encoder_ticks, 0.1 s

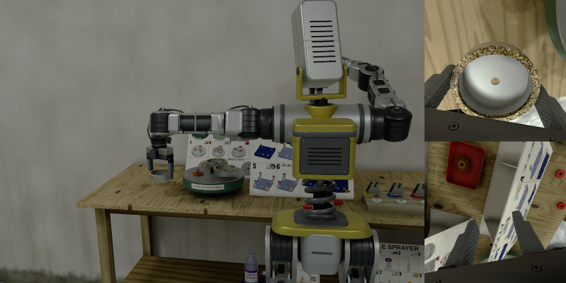R joints 114 -1 -91 42 -72 106 -71, 531 -18 363, 1 0 -100, -90 -44 -1, 45. L joints 69 93 -81 76 94 -79 -41, 320 624 98, 0 0 -100, -41 -91 0, 99. Torso joints 449. Base. Camera -1278 110 594, 96 17 -21, 17 -98 -3
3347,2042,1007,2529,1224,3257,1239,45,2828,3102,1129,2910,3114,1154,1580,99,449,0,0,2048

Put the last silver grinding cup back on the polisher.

3347,2044,1008,2532,1224,3256,1240,45,2852,3111,1176,3023,3087,1089,1654,89,449,0,0,2048
